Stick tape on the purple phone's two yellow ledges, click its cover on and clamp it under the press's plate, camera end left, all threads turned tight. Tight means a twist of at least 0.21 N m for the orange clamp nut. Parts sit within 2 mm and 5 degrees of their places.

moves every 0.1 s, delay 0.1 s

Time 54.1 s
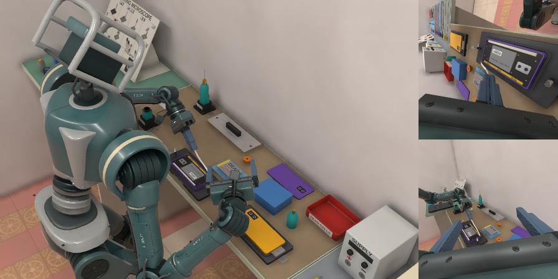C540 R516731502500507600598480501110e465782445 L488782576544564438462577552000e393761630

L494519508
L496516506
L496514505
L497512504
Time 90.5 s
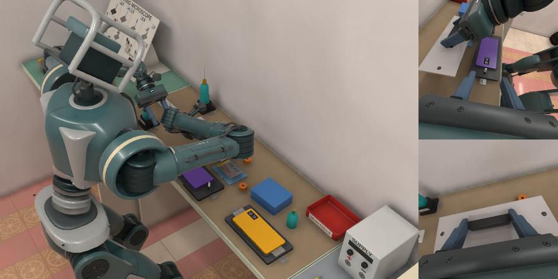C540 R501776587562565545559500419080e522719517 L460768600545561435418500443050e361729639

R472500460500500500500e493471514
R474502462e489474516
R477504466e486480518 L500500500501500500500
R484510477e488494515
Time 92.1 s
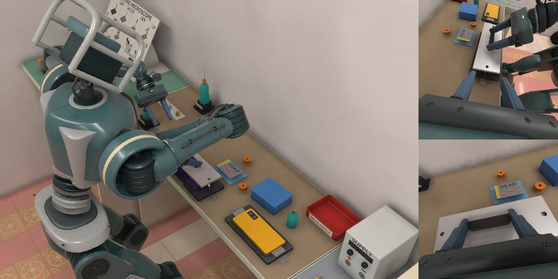C540 R487782565562565545559500419080e517710525 L461769600545562436418501443050e361728639

R500502500
R500505500500500500500
R500506500
R500506499
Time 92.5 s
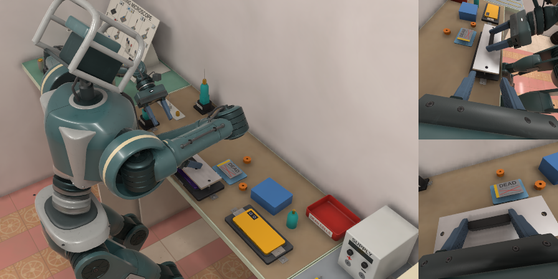C540 R488784565562564545558500419080e517712525 L460768600545562436418501443050e361728639

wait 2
R500499500
hold
R500500500
R499505500
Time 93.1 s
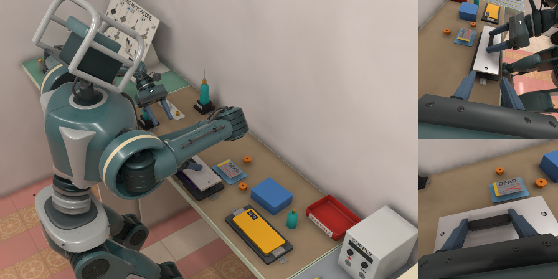C540 R488785565562564545558500419080e517713525 L460768600545562436418501443050e361728639

R499511500
R499512500
R500509500
R500504500
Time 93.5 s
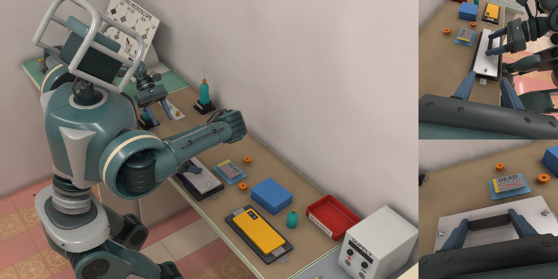C540 R487789565563564545558500419080e516716526 L460768600545562436418501443050e361728639

hold
hold
R500504499500500500514
L500500500
hold
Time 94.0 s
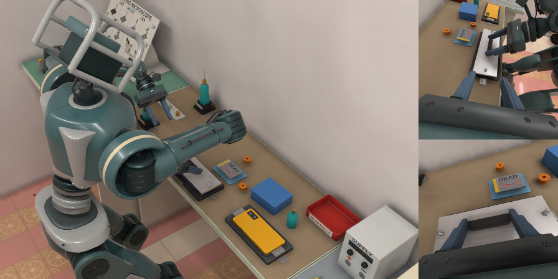C540 R487790565563564545558500419090e516716526 L460769600545562436418501443050e361729639

hold
hold
hold
R500487500
R500474500499500500494
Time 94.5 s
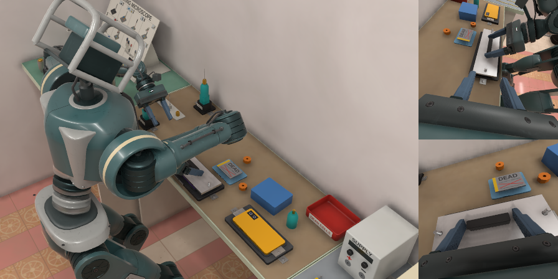C540 R487790565563564545558500419094e516715526 L460769600545562436418501443050e361728639

R504467499496497500500e507469491
R508469497492493500500
R513479495487489499494
R518492492482485499500
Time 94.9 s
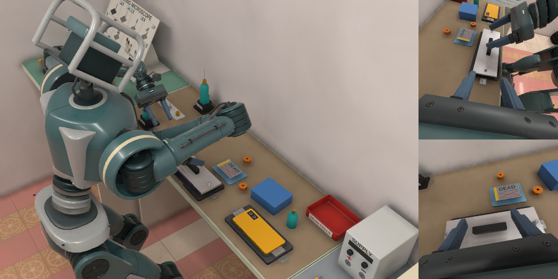C540 R490777564559568544564494423084e520702519 L460769600545562436418501443050e361729639

R522499491479481499494
R524501489477479500500
R524502489477477500494
R525502489478476501500
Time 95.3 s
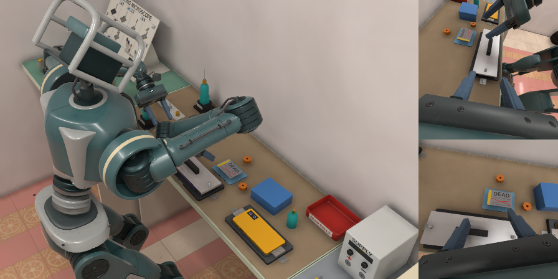C540 R499776560549580536582473449072e525689505 L460768600545562436418501443050e361728639

R525502489479474502494e501475469
R524502489480474502500e503484470
R524501489481473503494e510502464
R524501488481472504500e512511464
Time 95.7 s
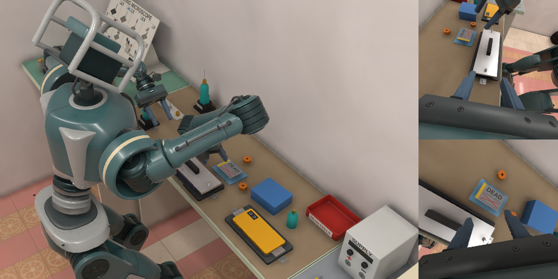C540 R509777555534590526594467492059e528684491 L460769600545562436418501443050e361729639

R525502488483471505494e510514468
R524502488484470506500e507511474
R524501488486470507494
R523501488487471507500
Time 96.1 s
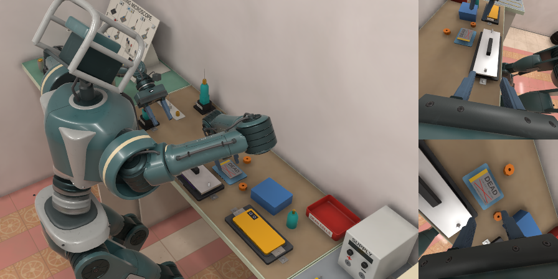C540 R519778550517598514590479538047e531688479 L460768600545562436418501443050e361728639

R521501490489473507500
R518502491491476507500
R515507492493481506500
R511514494495485504500
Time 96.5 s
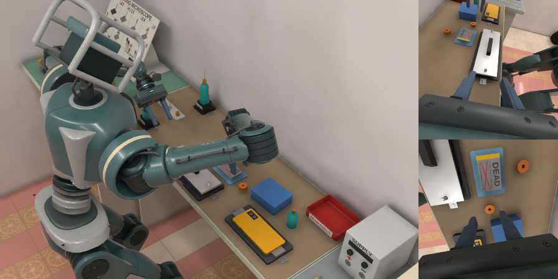C540 R528778546503600504571495570046e532692476 L460768600545562436418501443050e361729639

R506519497497491502500
R502521499
R501515500
hold
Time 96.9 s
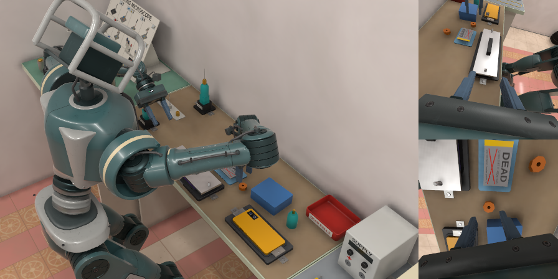C540 R530786545500600500563500577046e533696478 L460769600545562436418501443050e361729639

hold
hold
R499509501500499500500
R498518503
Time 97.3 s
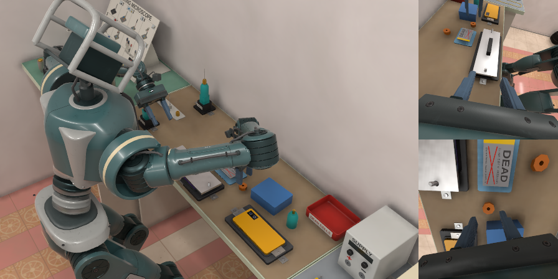C540 R530787545500600500563500578046e533697479 L460768600545562436418501443050e361729639

R498521503e503519504
R499519502
R499518500
R500516500
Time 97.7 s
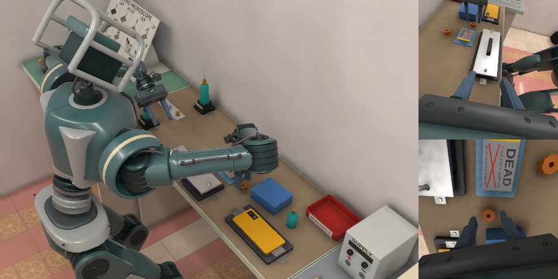C540 R530795546500600500563500578046e534704481 L460768600545562436418501443050e361728639

R500510500
hold
hold
R500499500500499500494
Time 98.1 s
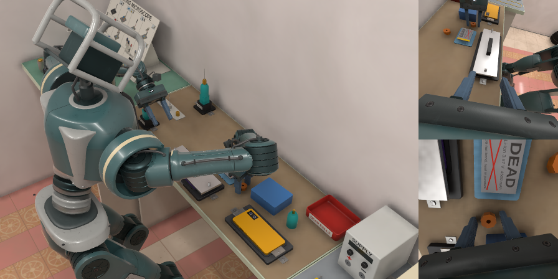C540 R530799546500600500563500578046e534705482 L460768600545562436418501443050e361728639

hold
R500500500
R500500500500500500494
hold
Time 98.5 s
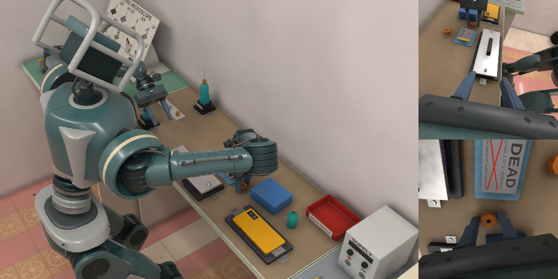C540 R530799546500600500562500579035e534705481 L460768600545562436418501443050e361728639

R500500500500500500494
hold
R500500500500500500494
hold
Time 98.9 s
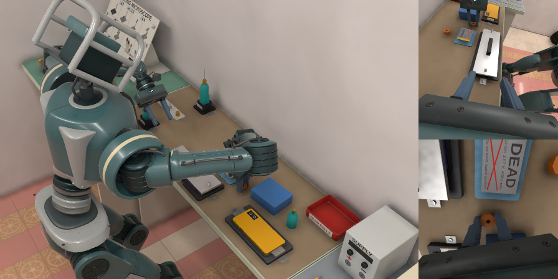C540 R530799546500600500562500579028e534705481 L460768600545562436418501443050e361728639

hold
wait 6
R499489500500499500500
R498478500500497500500 L501500500500500501500
R496477500500491500500 L506502498500497504500
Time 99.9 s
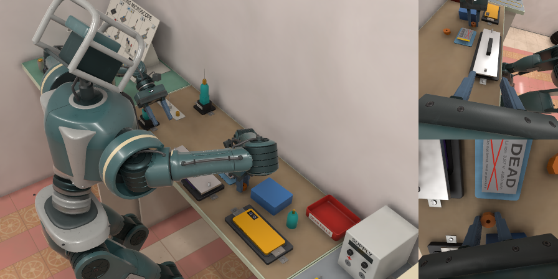C540 R529796546500600500561500579027e534703480 L460769600545562436418500443050e361728639

R493485499500484500500 L514504497501495507497
R491490499500477500500 L522505495501492510500
R488492499499473500500 L528506494501489514500
R486492499499470500500e499494500 L534508491502486517500
